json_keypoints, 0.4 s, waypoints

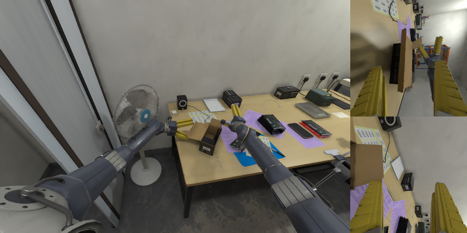R 933 10 173, 87 45 -18, 30 -23 93, 110. L 757 218 104, 52 -83 -21, 11 -18 98, 110. Camera 99 35 747, 72 32 -62, 41 -91 0
{"right": {"points": [828.0, -43.9, 193.6, 913.3, 25.0, 112.3, 952.7, -4.5, 232.7]}, "left": {"points": [695.2, 317.8, 128.6, 764.1, 206.4, 167.2, 750.0, 229.6, 40.0]}}

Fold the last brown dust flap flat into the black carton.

{"right": {"points": [808.8, -41.5, 207.1, 888.2, 39.0, 130.7, 937.1, -9.6, 241.1]}, "left": {"points": [695.1, 317.8, 128.6, 764.0, 206.4, 167.2, 749.9, 229.6, 39.9]}}
